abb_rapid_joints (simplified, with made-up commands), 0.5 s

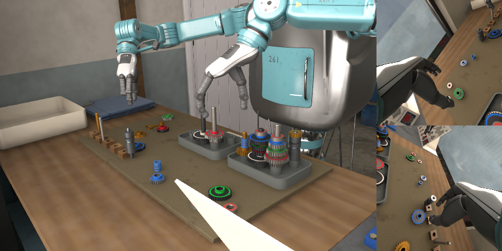R joints 84 49 -68 87 86 -64 -11, 592 -226 970, 0 0 -100, 70 72 0, 18, tips 15 22 124, 16 67 125, 6 43 74. L joints 103 44 -87 104 69 -67 45, 567 150 1013, -1 0 -100, -94 34 1, 79, tips 15 1 124, 24 -94 125, 6 -94 125. Torso joints 271. Base. Camera 1048 652 1227, -57 -75 -34, -78 62 -6
T_ROB_R: MoveAbsJ [83.9,48.6,-68.0,87.0,86.4,-63.6,-11.1], v10, fine, tool0;
T_ROB_R: g_MoveTo 18.0;
T_ROB_R: Set_thumb [15.3,22.3,124.3];
T_ROB_R: Set_index [15.6,67.2,125.3];
T_ROB_R: Set_middle [6.3,43.4,74.1];
T_ROB_L: MoveAbsJ [102.7,43.5,-87.4,103.9,68.8,-67.0,45.3], v10, fine, tool0;
T_ROB_L: g_MoveTo 79.4;
T_ROB_L: Set_thumb [14.9,0.5,124.5];
T_ROB_L: Set_index [24.2,-93.6,125.1];
T_ROB_L: Set_middle [6.5,-94.2,125.4];
Set_torso [271.1];
Set_base [0.0,0.0,0.0];

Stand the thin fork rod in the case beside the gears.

T_ROB_R: MoveAbsJ [84.3,42.0,-64.3,55.6,92.5,-65.8,-35.8], v300, fine, tool0;
T_ROB_R: g_MoveTo 14.7;
T_ROB_R: Set_thumb [15.4,26.0,124.3];
T_ROB_R: Set_index [14.7,67.8,125.6];
T_ROB_R: Set_middle [6.3,43.4,75.0];
T_ROB_L: Set_thumb [14.8,0.4,124.5];
T_ROB_L: Set_index [24.1,-94.0,126.0];
T_ROB_L: Set_middle [6.4,-94.4,125.4];
Set_base [0.1,0.0,0.0];
